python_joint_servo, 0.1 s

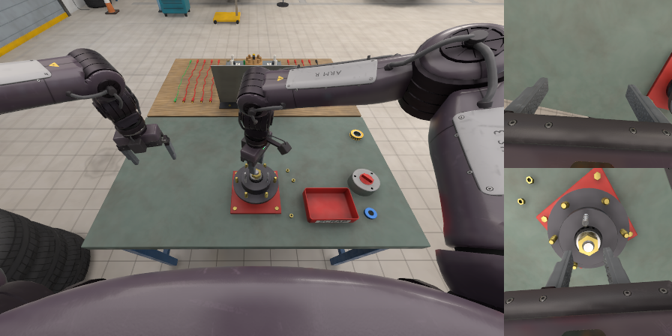R joints 106 11 -113 90 -71 15 108, 482 -14 190, 0 -1 -100, -87 50 0, 42. L joints 122 52 -131 99 -72 16 -38, 494 322 216, 0 0 -100, 18 -98 0, 110. Torso joints 785. Base. Head 0 55. Camera 129 2 685, 57 0 -82, 0 -100 0
right.servo_j([1.845, 0.191, -1.964, 1.565, -1.238, 0.268, 1.889])
right.gripper.move(0.042)
left.servo_j([2.127, 0.914, -2.293, 1.720, -1.256, 0.284, -0.657])
left.gripper.move(0.110)
torso.move(0.785)
base.move(0.000, 0.000, 0.000)
head.move(-0.001, 0.961)

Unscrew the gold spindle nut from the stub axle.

right.servo_j([1.823, 0.189, -1.974, 1.561, -1.224, 0.247, 1.887])
left.servo_j([2.127, 0.914, -2.293, 1.719, -1.256, 0.284, -0.658])
head.move(0.001, 0.962)
